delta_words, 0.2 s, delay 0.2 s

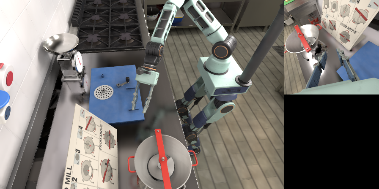R -7 697 507, -24 71 -66, -94 0 34, 41. Base. Camera 881, 1 77 64, 100 -1 0

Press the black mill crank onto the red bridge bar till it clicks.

R left 41 down 25 away 91 tipaway 1 cw 11 B500500500
